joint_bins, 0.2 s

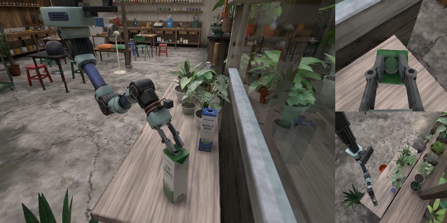R joints 33 44 83 -2 -77 2, 598 -395 1055, 63 -44 -64, -58 -82 0, 26. Torso joints 240. Base. Camera 676 -869 1449, -19 86 -48, 98 22 1

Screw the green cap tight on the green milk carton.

122 127 128 110 128 148 43 128 128 128 128
